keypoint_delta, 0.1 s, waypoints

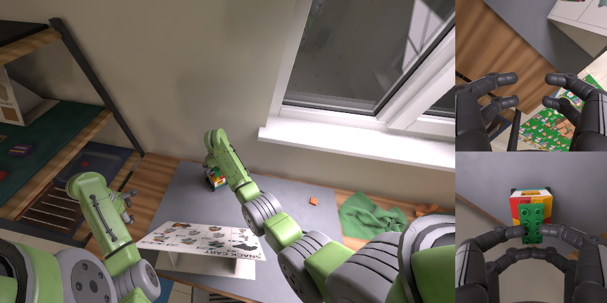R -62 735 463, -7 99 12, -87 -1 -49, 16, tips 18 -14 130, 18 18 131, -18 5 129, -18 -6 130. L -407 705 227, 0 100 0, 46 0 -89, 34, tips 19 25 130, 18 -25 131, -18 -25 130, -18 24 130. Base. Camera 885, 0 79 61, 100 0 0

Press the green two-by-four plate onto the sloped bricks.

R503501500483499492507499505t500507496i500488494m500492495r500508495 L500500500499500500500500500t500500501i500499500m500500500r500500500 B500500500
